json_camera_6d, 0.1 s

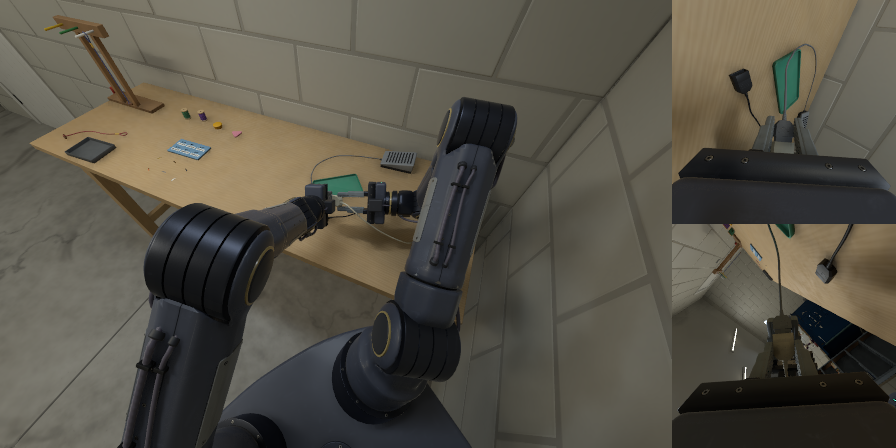R 16 -63 740, -99 -5 16, -1 96 26, 29. L -23 -71 768, 27 -26 93, 0 -96 -27, 27. Camera 690, 0 -60 -80
{"right": {"position": [0.016, -0.063, 0.740], "rotation": [0.167, -0.259, 0.951, -0.005, 0.965, 0.264], "gripper": 0.029}, "left": {"position": [-0.023, -0.071, 0.768], "rotation": [-0.963, -0.069, 0.260, -0.003, -0.964, -0.265], "gripper": 0.027}}

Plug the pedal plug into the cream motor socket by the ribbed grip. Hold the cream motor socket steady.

{"right": {"position": [0.014, -0.064, 0.742], "rotation": [0.169, -0.259, 0.951, -0.005, 0.965, 0.263], "gripper": 0.000}, "left": {"position": [-0.021, -0.070, 0.764], "rotation": [-0.962, -0.069, 0.262, -0.003, -0.964, -0.266], "gripper": 0.000}}
